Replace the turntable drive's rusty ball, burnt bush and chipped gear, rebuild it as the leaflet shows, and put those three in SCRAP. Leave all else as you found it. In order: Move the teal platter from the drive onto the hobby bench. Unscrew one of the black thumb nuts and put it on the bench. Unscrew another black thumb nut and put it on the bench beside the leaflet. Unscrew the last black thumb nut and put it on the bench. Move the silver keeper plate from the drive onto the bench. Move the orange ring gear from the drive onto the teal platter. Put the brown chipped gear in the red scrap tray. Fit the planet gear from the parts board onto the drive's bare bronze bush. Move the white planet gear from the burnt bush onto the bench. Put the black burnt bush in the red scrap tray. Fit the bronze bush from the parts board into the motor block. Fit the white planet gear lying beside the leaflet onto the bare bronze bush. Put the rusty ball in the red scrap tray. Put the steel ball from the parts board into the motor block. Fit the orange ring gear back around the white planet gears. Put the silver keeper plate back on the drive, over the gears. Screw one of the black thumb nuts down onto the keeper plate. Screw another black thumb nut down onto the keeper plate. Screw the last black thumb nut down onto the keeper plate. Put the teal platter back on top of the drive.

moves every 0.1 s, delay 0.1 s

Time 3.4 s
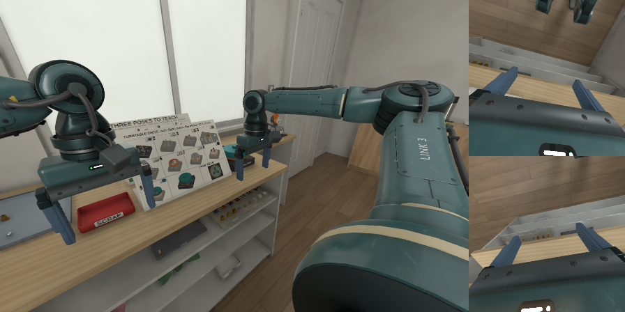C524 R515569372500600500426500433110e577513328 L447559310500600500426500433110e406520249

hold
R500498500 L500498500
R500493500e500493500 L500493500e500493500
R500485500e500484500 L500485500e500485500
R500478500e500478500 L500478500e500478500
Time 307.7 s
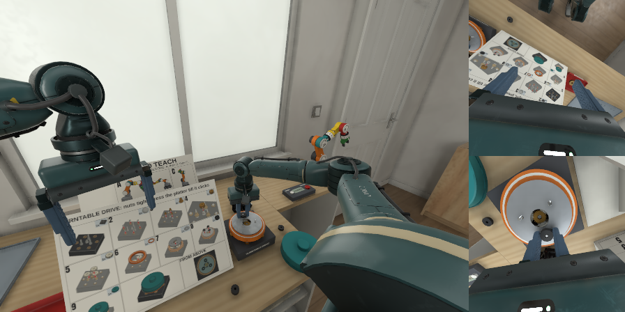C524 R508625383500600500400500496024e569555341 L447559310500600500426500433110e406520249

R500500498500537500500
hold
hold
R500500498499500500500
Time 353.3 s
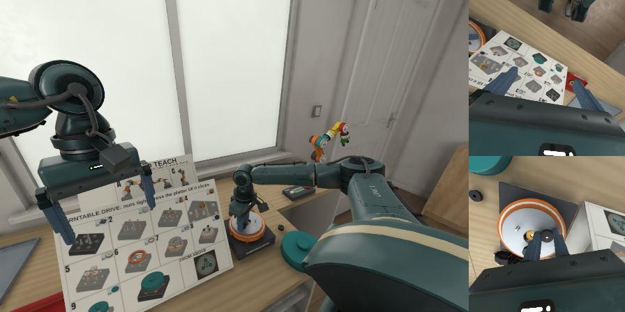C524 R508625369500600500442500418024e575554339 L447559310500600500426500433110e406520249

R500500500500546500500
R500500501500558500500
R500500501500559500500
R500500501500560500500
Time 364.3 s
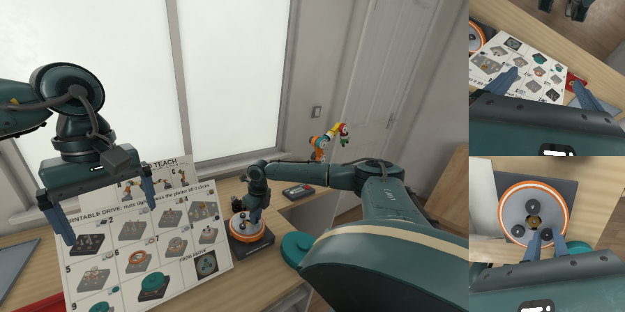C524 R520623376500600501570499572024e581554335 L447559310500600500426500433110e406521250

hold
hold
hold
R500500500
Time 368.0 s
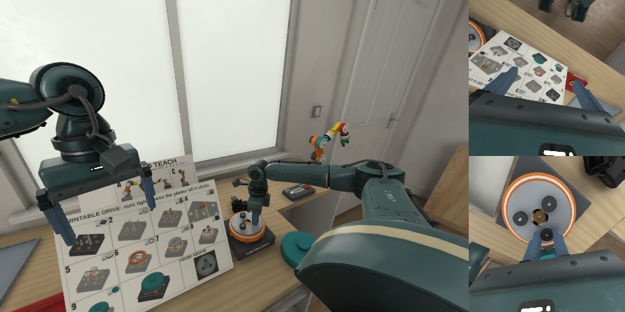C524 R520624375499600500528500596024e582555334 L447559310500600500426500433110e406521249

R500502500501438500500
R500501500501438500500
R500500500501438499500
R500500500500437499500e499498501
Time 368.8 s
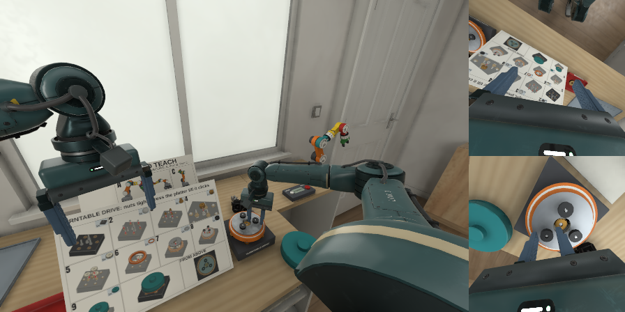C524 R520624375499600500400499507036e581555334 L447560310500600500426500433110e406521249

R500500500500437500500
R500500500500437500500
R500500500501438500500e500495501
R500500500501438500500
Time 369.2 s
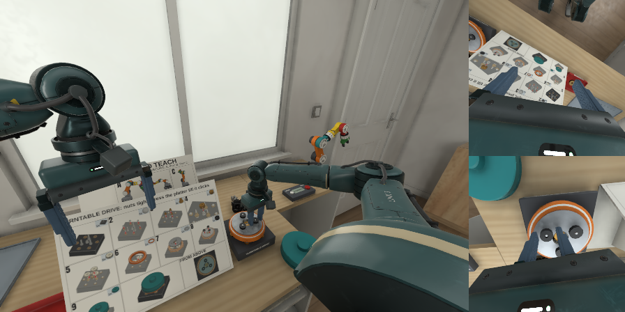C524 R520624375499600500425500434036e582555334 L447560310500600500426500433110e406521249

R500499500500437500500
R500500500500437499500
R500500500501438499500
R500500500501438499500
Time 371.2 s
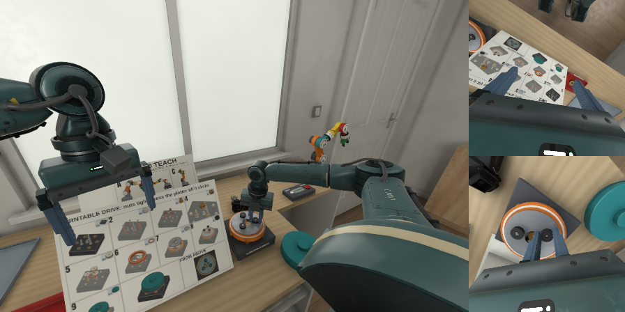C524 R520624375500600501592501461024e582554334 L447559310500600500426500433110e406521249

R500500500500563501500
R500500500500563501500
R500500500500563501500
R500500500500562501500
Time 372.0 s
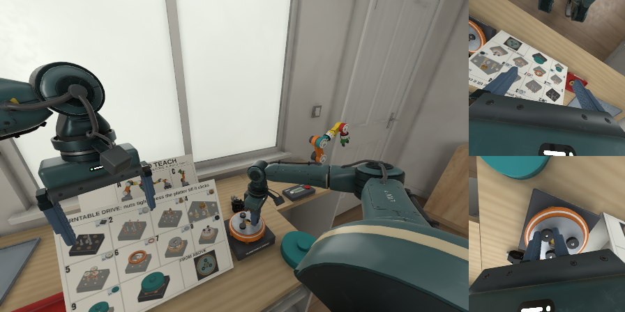C524 R520624375500600501433500426024e582555334 L447559310500600500426500433110e406521249

R500500500499563501500
R500500500500563501500
R500500500500562501500
R500500500500562501500
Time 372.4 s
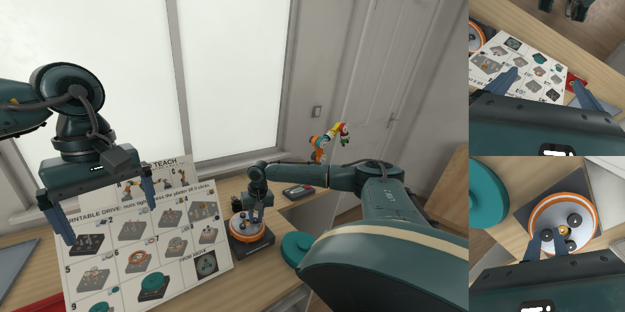C524 R520625375500600501400500496024e582555334 L447559310500600500426500433110e406521249

R500500500500563501500
R500500500500563501500
R500500500500563501500
R500500500500559501500
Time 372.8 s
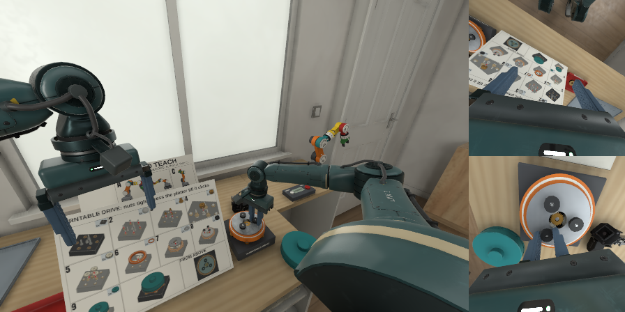C524 R520625375500600500434500575024e582555334 L447559310500600500426500433110e406521249

R500500500500538501500
hold
hold
hold
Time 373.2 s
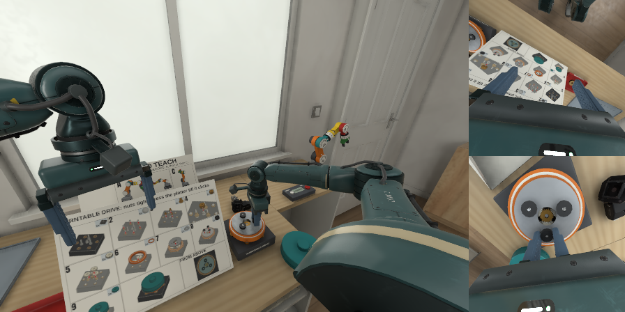C524 R520625375500600500484500599024e582556334 L447559310500600500426500433110e406521249

R500500500500475500512e501496500
R500500500500450500500
R500500500501439500500
R500500500500438500500
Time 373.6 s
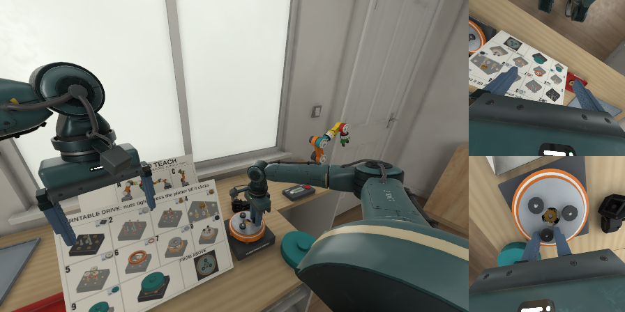C524 R520625375500600500443500582036e582555334 L447559310500600500426500433110e406521249

R500500500500437500500
R499500500500437500500
R500500500501437500500
R500500500501437499500
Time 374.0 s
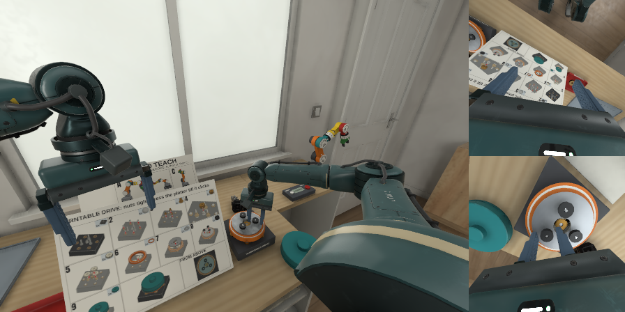C524 R520625375499600500400499507036e582555334 L447559310500600500426500433110e406521249

R500500500500438499500e499498501
R500500500500438499500
R500500500500438500500
R500500499500437500500
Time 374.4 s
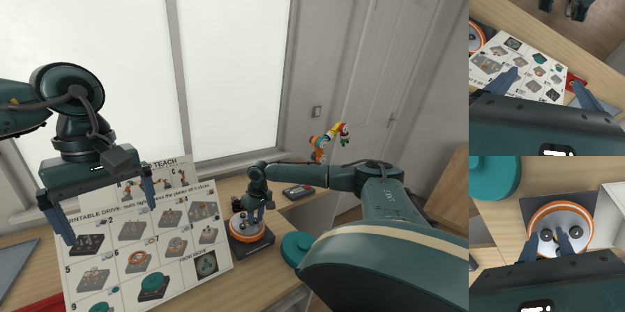C524 R520625375500600501432500426036e582555334 L448560310500600500426500433110e406521249

R500500500500437500500
R500500500501437499500
R500500500501437499500
R500500500500438499500e498497502
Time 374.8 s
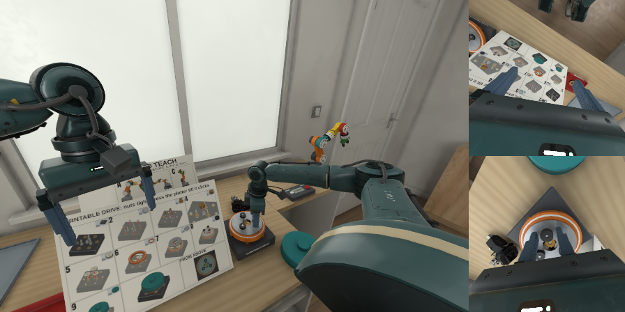C524 R520625375499600500505500400036e582555334 L447560310500600500426500433110e406521249

R500500500500437500500
R500500501500437500500
R500500500500437500500
R500500500500438500500
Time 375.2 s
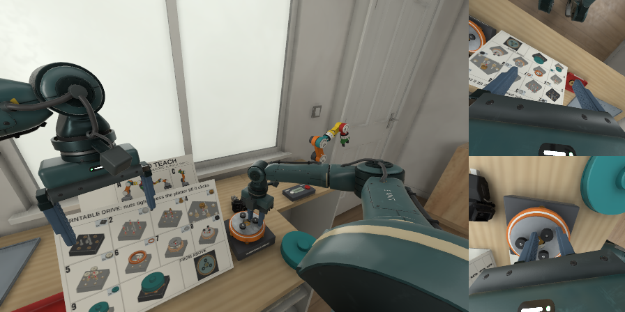C524 R520625375500600500587500451036e581554334 L447559310500600500426500433110e406521249

R500500500500438500500
R500500500501442500484
R500500500501462500500
hold
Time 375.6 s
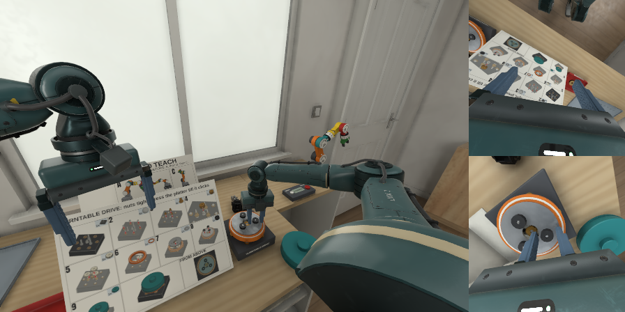C524 R520625375499600500595501532030e582555334 L447559310500600500426500433110e406521249

R500500500500497500500
R500500500500504500500
R500500500500525500500
R500500500500548500495
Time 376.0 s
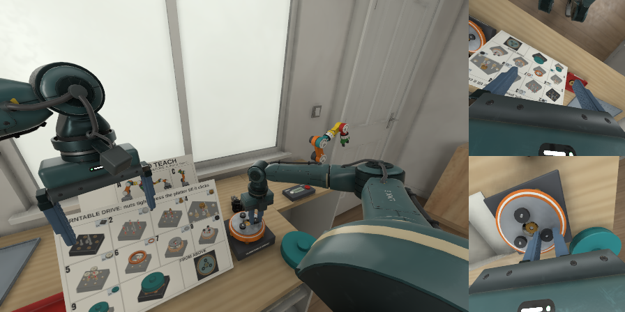C524 R520625375499600501595500532024e582555334 L447559310500600500426500433110e406521249

R500500500500560500500
R500500500499562500500e498497502
R500500500499563501500
R500500500500563501500
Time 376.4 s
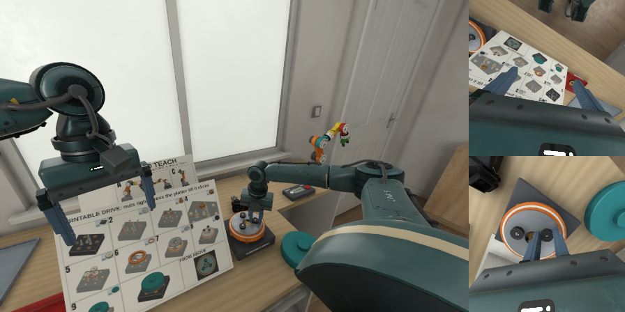C524 R520625375500600500587500451024e581554335 L447559310500600500426500433110e406521249

R500500500500563500500
R500500500500562500500
R500500500500562501500
R500500500500563501500
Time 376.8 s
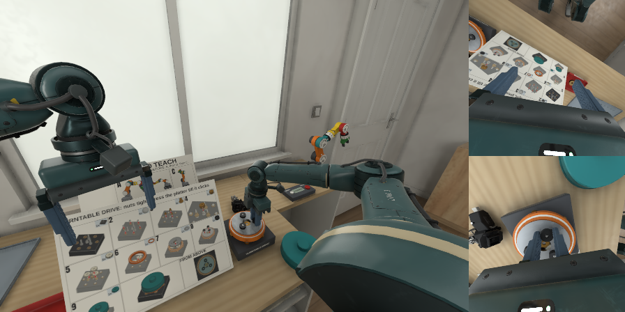C524 R520625375500600500516500401024e582555334 L447559310500600500426500433110e406521249

R500500500500563501500
R500500500500563500500
R500500500500563500500
R500500500499563501500e498497502
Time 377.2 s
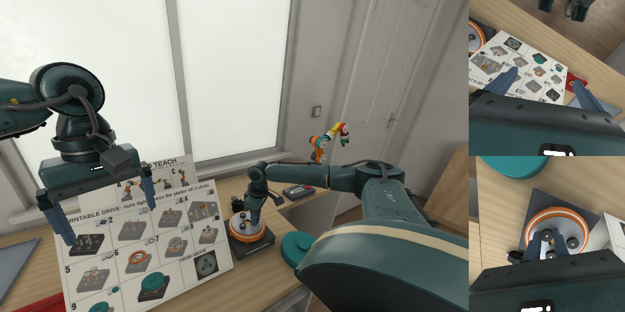C524 R520625375500600501441500419024e582555334 L447559310500600500426500433110e406521249

R500500500500562501500
R500500500500562501500
R500500500500563501500
R500500500499563501500
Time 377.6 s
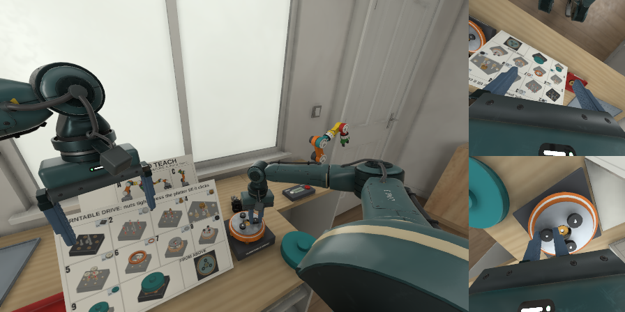C524 R520625375500600501400500506024e582555334 L447560310500600500426500433110e406521249

R500500500499563501500
R500500500500563501500
R500500500500563500500
R500500500500562500500
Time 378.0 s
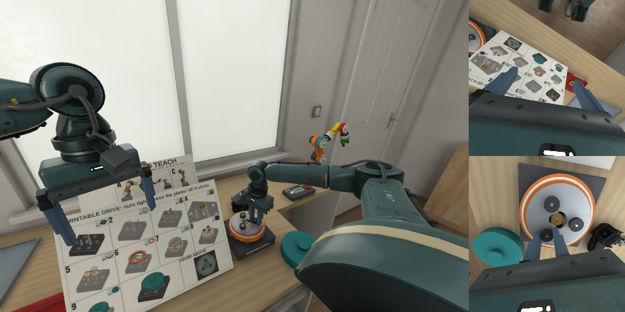C524 R520625375500600500443500582024e581555334 L447560310500600500426500433110e406521249

R500500500500562501500
R500500500500559501500e501497500
R500500500500538500500
R500500500500515500500
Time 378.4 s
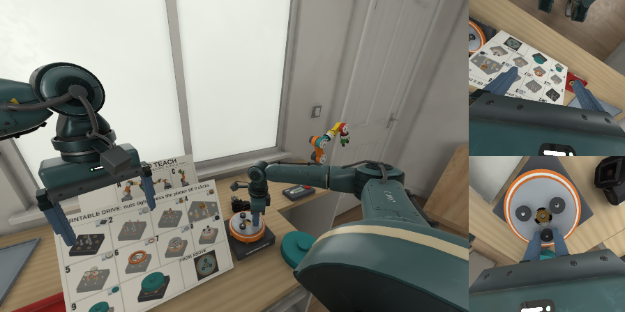C524 R520625375499600500516500599024e582555334 L447560310500600500426500433110e406521249

hold
hold
R500500500500475500512
R500500500500450500500
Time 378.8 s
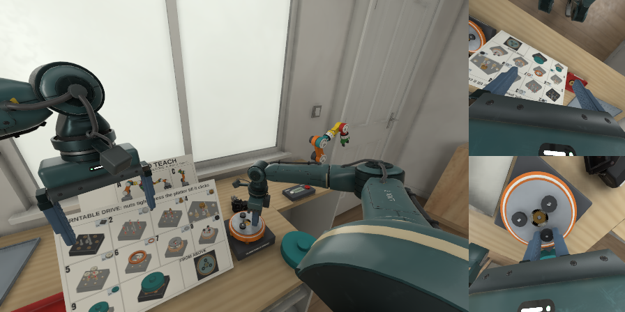C524 R520625375499600500526500597024e582555334 L447559310500600500426500433110e406521249

R500500500500438499500
R500500500501438499500
R500500500500437500500
R500500500500437500500
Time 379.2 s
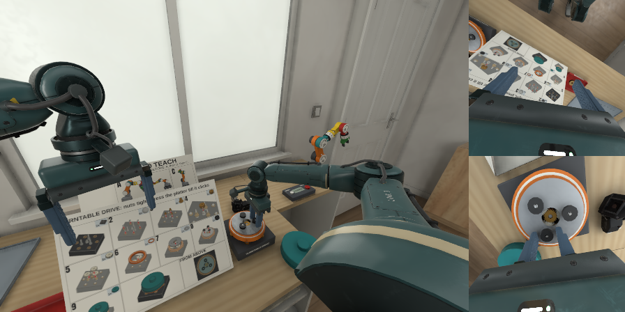C524 R520625375500600501453499588036e582555334 L447559310500600500426500433110e406521249

R500500500500437500500
R500500500500438500500
R500500500500438499500e499497501
R500500500501437499500
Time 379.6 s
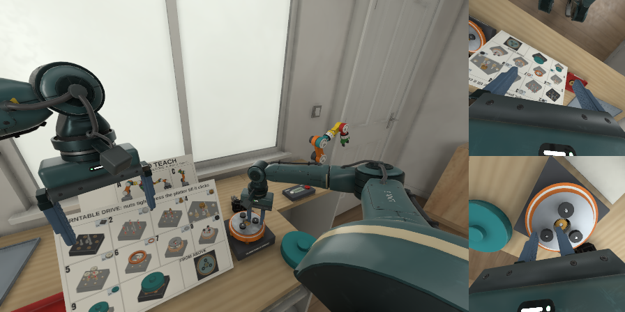C524 R520625375499600500402499518036e582555334 L447559310500600500426500433110e406521249

R499500500501437500500
R500500500500437500500
R500500500500438499500
R500500500500437499500
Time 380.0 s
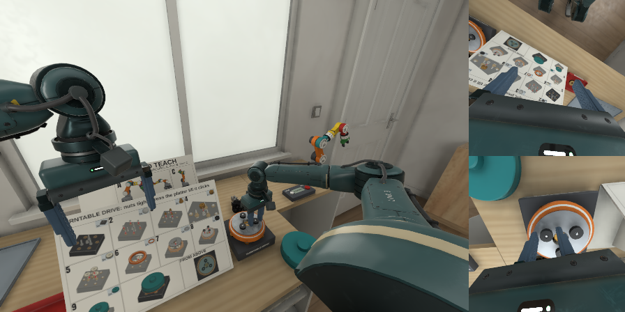C524 R520625375499600501425500434036e582555334 L447560310500600500426500433110e406521249

R500500500500437500500
R500500500500438500500
R501500500501438500500
R500500500501437499500e501497500
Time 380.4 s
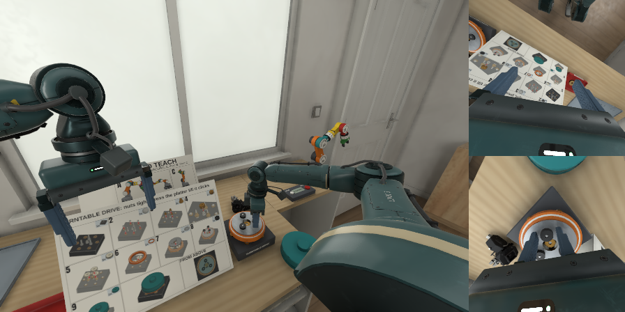C524 R520625375499600500515500401036e582555334 L447560310500600500426500433110e406521249

R500500500500437499500
R499500500500437499500
R500500500500437500500
R500500500500437500500
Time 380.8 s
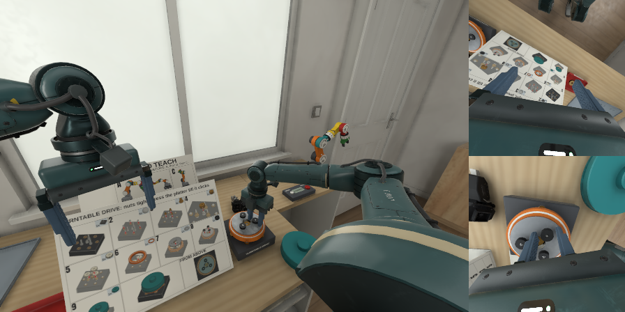C524 R520625375500600500581500441036e581555334 L447560310500600500426500433110e406521249

R500500500500438500500
R500500500500442500484
R501500500500462500500
hold
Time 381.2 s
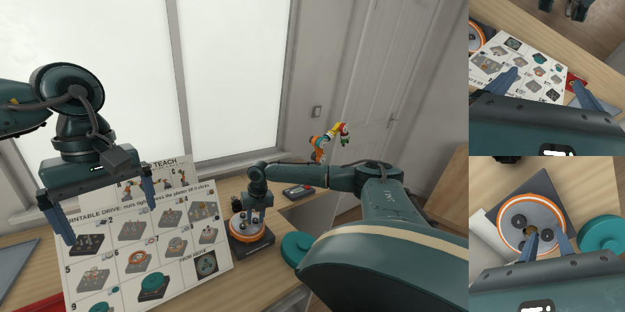C524 R520625375499600500597501524031e581555334 L447560310500600500426500433110e406521249

hold
R500500500500504500500
R500500500500525500495
R500501500500548500500e501497500
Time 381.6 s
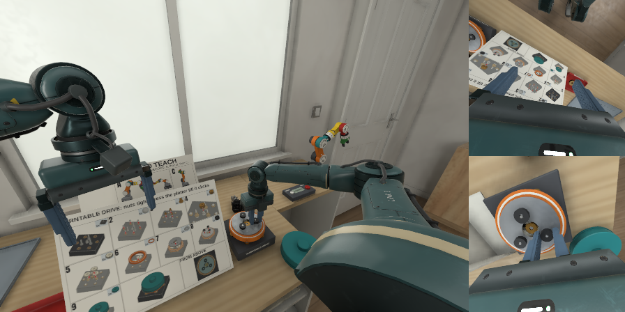C524 R520625375500600500595500532024e582555334 L447560310500600500426500433110e406521249

R500501500500560500500
R500501500500562500500
R500501500500562500500
R500501500500563501500
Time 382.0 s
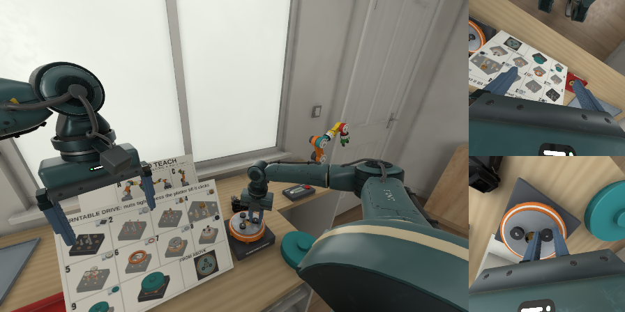C524 R520625375500600500587500451024e581554334 L447559310500600500426500433110e406521249

R500501500500563501500
R500501500500563501500
R500501500500563500500
R500501500500563500500e499498501
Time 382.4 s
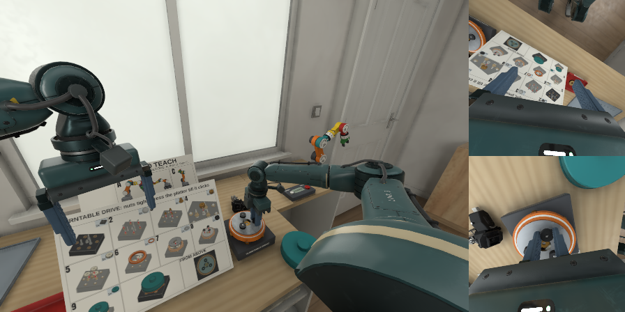C524 R520625375500600501516501401024e582555334 L447559310500600500426500433110e406521249

R500501500500562501500
R500501500500562501500
R500501500500563501500
R500501500499563501500
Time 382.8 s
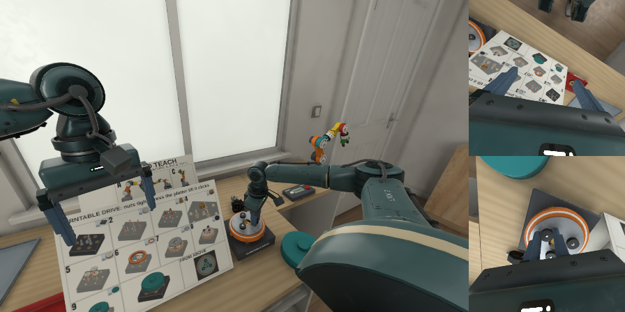C524 R520625375500600501433500426024e582555334 L448560310500600500426500433110e406521249

R500501500499562501500
R500501500499562501500
R500501500500563500500
R500501500500563500500e501497500
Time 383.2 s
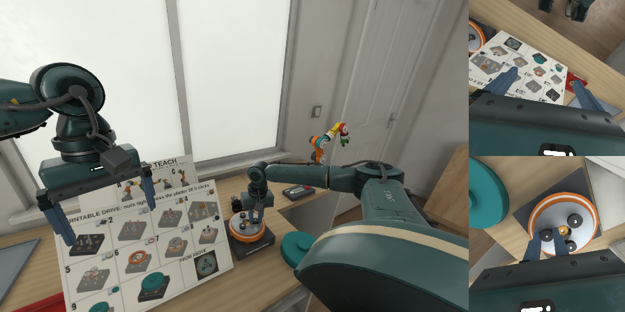C524 R520625375500600500400500506024e582555334 L447560310500600500426500433110e406521249

R500500500500563501500
R500500500500563501500
R500501500500563501500
R500501500500559501500
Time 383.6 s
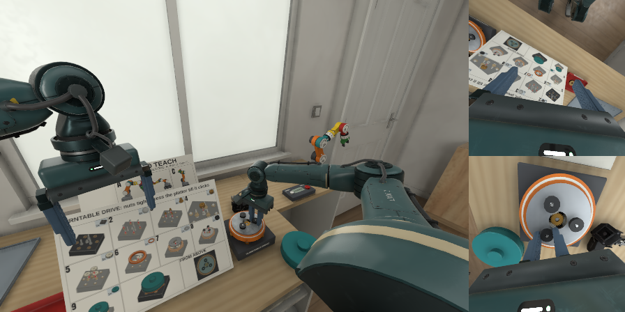C524 R520625375500600500443500582024e581555334 L447559310500600500426500433110e406521249

R500500500500538501500
hold
hold
R500500500500500500500
